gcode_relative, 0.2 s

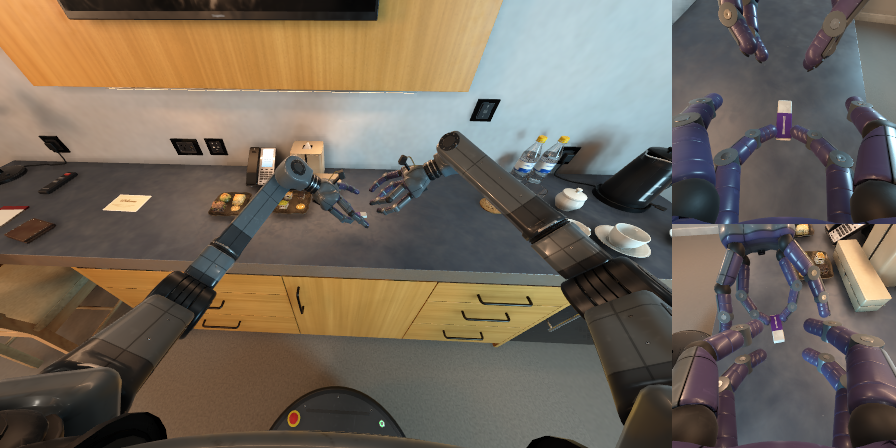R 741 -113 136, 4 76 -64, 100 -5 0, 50, tips 22 -35 176, 22 34 176, -22 34 176, -22 -34 176. L 729 -41 91, 11 -75 -65, -99 -15 0, 151, tips 22 88 176, 22 -88 176, -22 -18 174, -22 18 174. Camera 131 4 633, 70 3 -72, 4 -100 0

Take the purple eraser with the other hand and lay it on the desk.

T1 G91 G1 X3.4 Y-36.5 Z14.1 A0.0 B0.0 C0.0 S50.0
T2 G91 G1 X-6.6 Y-5.5 Z-27.6 A1.6 B0.1 C4.6 S151.3
